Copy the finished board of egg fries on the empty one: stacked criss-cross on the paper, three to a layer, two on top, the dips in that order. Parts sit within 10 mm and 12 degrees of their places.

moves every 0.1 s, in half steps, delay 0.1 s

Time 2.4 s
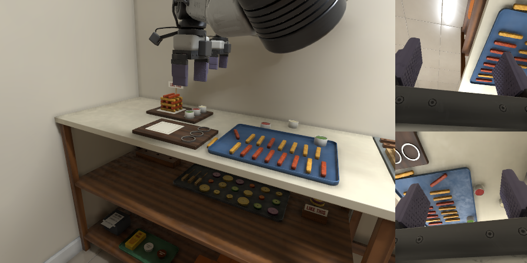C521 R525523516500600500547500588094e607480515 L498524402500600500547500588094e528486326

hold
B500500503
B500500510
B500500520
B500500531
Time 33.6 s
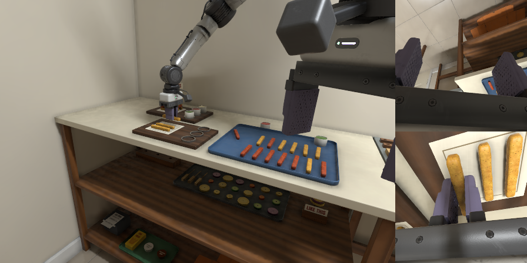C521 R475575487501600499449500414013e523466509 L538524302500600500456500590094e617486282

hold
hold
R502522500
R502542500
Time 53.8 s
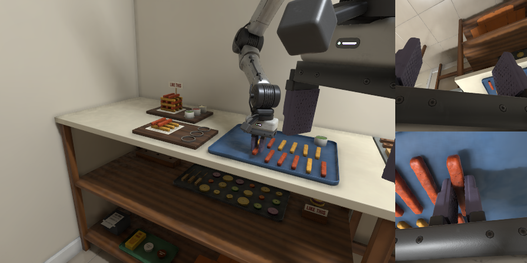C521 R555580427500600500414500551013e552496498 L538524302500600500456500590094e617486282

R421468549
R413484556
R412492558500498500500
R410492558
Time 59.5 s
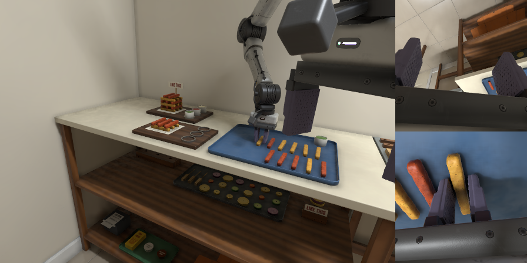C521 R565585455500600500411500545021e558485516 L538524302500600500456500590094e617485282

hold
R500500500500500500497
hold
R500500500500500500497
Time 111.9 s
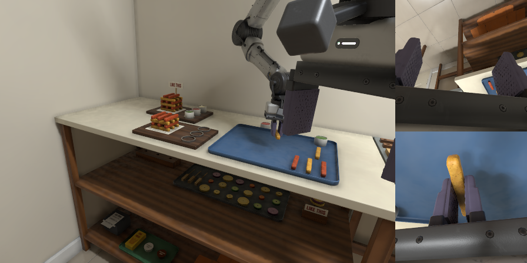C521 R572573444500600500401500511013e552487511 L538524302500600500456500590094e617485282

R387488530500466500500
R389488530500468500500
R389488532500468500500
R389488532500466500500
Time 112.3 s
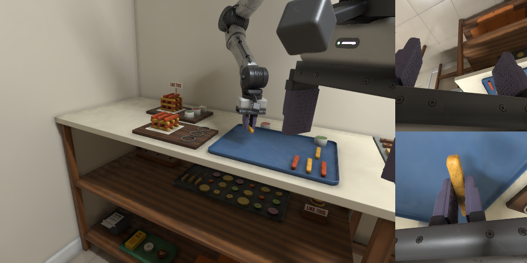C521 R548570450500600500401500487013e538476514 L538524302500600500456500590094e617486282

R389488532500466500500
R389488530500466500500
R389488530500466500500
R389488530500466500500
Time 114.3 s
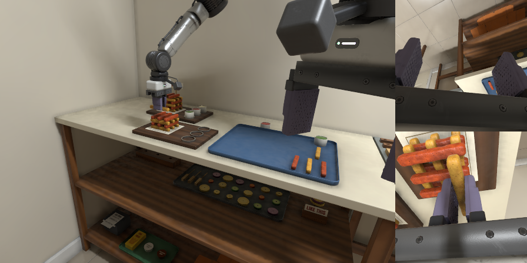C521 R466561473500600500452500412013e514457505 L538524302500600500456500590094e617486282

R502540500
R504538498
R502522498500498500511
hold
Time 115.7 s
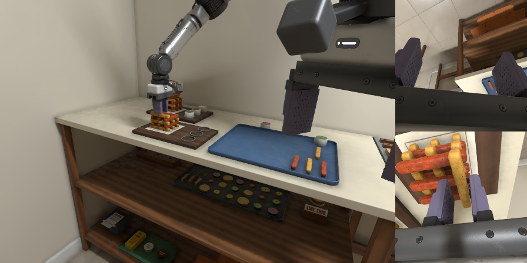C521 R467563472500600500450500413024e514459504 L538524302500600500456500590094e617486282

R588492454500532500500
R595506451500532500500
R597512449498532500500
R595514449498532500500
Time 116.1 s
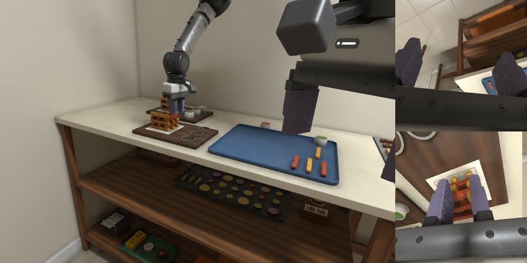C521 R486562462500600500432500426024e517457510 L538524302500600500456500590094e617486282

R595514449500532500500
R595514449500532498500e509526493
R595512449500532498500
R593512452500532500500
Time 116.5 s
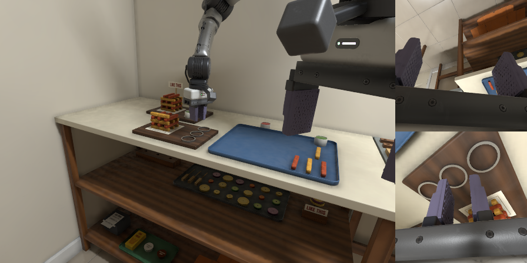C521 R506564452500600500417500444024e520462510 L538524302500600500456500590094e617486282

R597514449500534500500
R597514449500534500500
R595512449500532500500
R595512451500532500500
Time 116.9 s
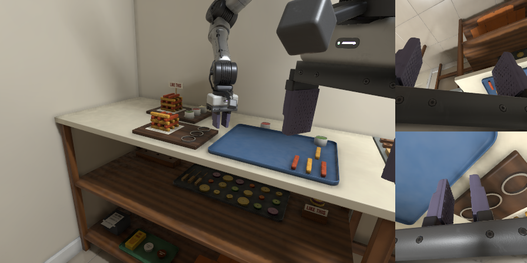C521 R527567441500600500406500465024e524471507 L538524302500600500456500590094e617486282

R593512452500532500500
R595514449500532498500
R595514449500532498500
R595512449500532500500
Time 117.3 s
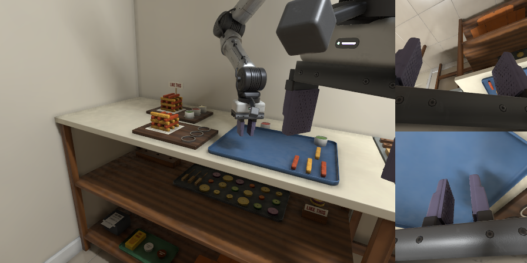C521 R547570430500600500401500489024e532483502 L538524302500600500456500590094e617486282

R595512451500532500500
R595512449500532500500e558554460
R595512449500532500500e562552457
R595512449500530500500e570550458
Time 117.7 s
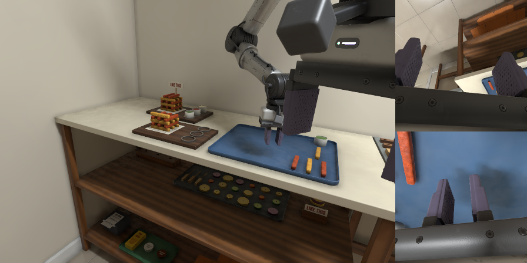C521 R567572420500600500401500512024e544495494 L538524302500600500456500590094e617486282

R593514452500530500500e574546458
R588512454500532500500e574538460
R569508464500532500500
R548506477500530500500
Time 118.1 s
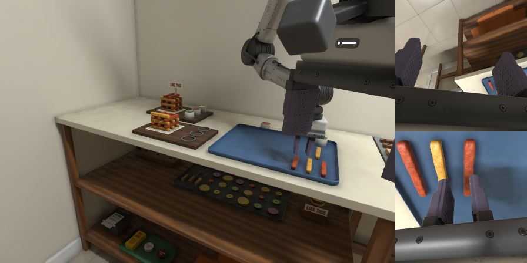C521 R586575410500600500406500535024e560505485 L538523302500600500456500590094e617486282

R523504489500518500500
R508500495
hold
R500500500
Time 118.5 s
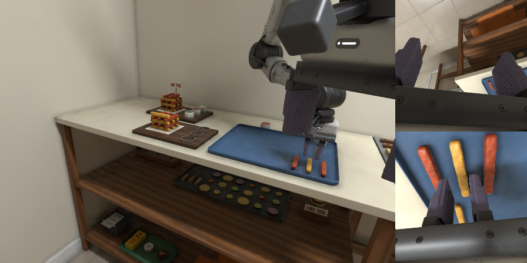C521 R591576407500600500411500545024e567508482 L538524302500600500456500590094e617486282

R500506500
R498532500
R498556500500500500497
R500548500
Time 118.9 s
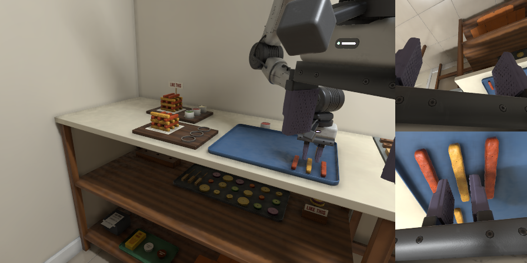C521 R591580408500600500411500545024e567508482 L538524302500600500456500590094e617486282

R500524500
R500508500
R500502500
hold
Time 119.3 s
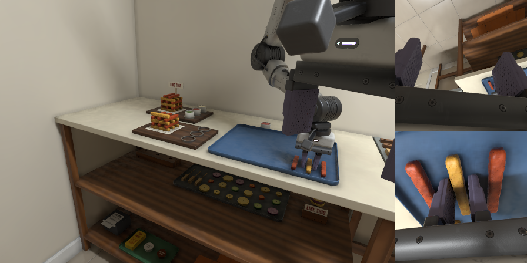C521 R591585407500600500411500545021e568509480 L538524302500600500456500590094e617486282

R500500500498500500497
hold
R500500500500500500497
hold
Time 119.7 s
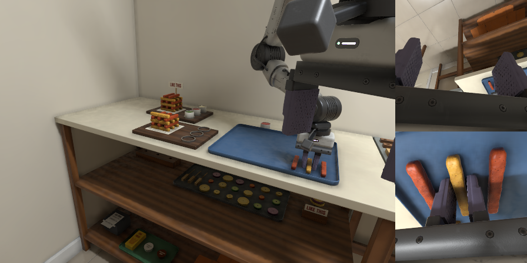C521 R591585407500600500411500545015e568508480 L538524302500600500456500590094e617486282

R500500500500500500497
hold
hold
hold
R500480500500500500497
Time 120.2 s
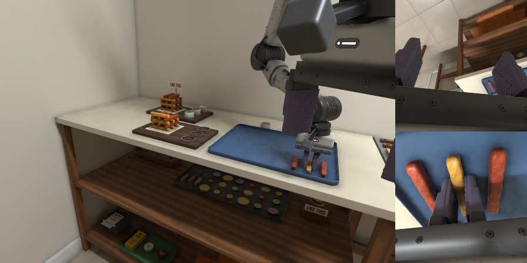C521 R591585407500600500411500545013e568508480 L538524302500600500456500590094e617486282

R494460505500498500500
R470450519500486500500e459484527
R439452535500474500500
R417464547500468500500
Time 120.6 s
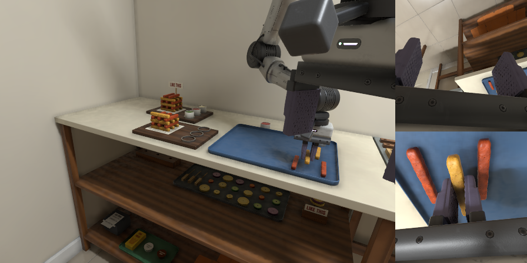C521 R587577410500600500408500539013e565507483 L539524302500600500456500590094e617486282

R411478554500468500500
R410484556500468500500
R408484556500468500500
R406486556502468500500
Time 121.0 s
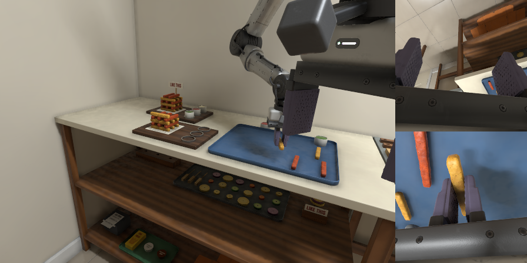C521 R568572421500600500401500516013e549498494 L538524302500600500456500590094e617486282

R406486556502468500500
R408486556500470500500e442436538
R408484556500470500500e446434536
R408484556500468500500e455434533
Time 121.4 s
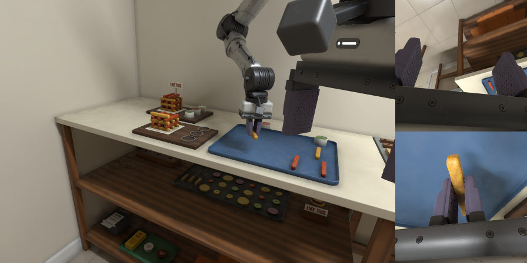C521 R548569433500600500400500493013e536485503 L538524302500600500456500590094e617486282

R407486554500468500500e463436532
R408486556500468502500e469438530
R408486556500468500500
R408484556500468500500
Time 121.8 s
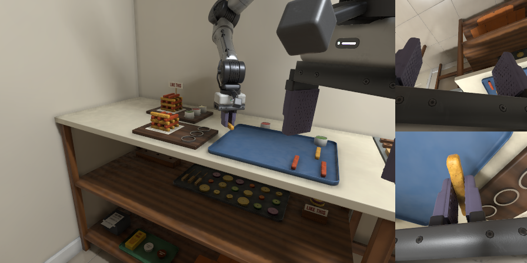C521 R528565445500600500405500469013e527471509 L538524302500600500456500590094e617485282

R407484554500468500500
R408484556500468500500
R408486556500468500500
R406488556500468500500
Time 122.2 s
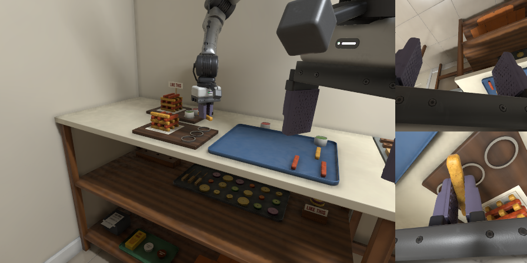C521 R508562457500600500415500448013e523460514 L538524302500600500456500590094e617485282

R407490554500468500500
R408494556500468502500
R408498556500468502500
R410502556500468500500
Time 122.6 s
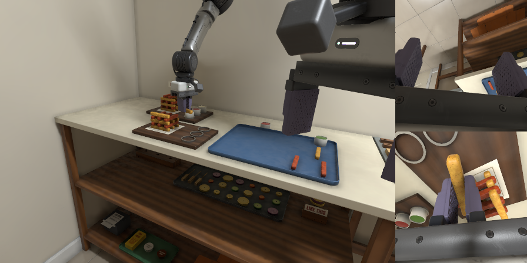C521 R488560469500600500429500430013e520454515 L538524302500600500456500590094e617485282

R413502552500468500500
R432502540500466500500
R453500527500468500500
R477502515500480502500
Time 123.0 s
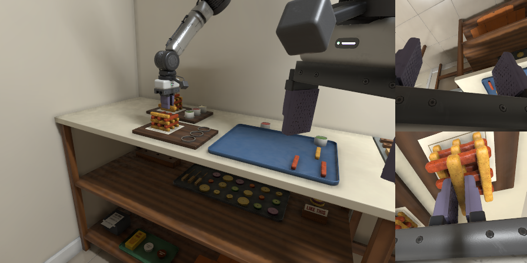C521 R472561479500600500447500415013e517454511 L538524302500600500456500590094e617485282

R492500505
R500500500
hold
R500504500
R502522500
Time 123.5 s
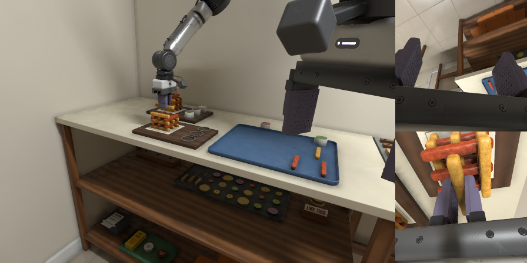C521 R470561480500600500452499412013e517455511 L538524302500600500456500590094e617485282

R504538498
R504536498
R500520500500500498511
R498508502
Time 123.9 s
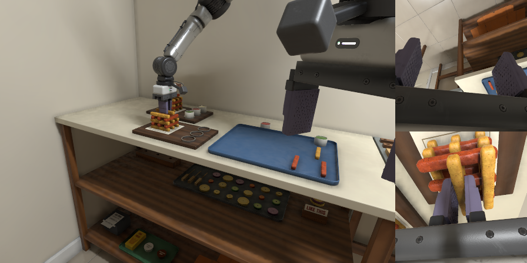C521 R470567480500600500452500412013e516459508 L538524302500600500456500590094e617485282

hold
hold
hold
hold
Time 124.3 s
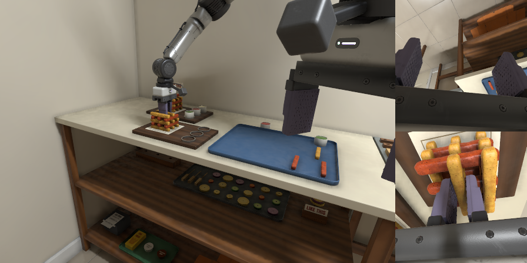C521 R470568480500600500452500412021e516460507 L538524302500600500456500590094e617485282

hold
hold
R502480500
R510460497500504500500
R539460486502516502500e506460534
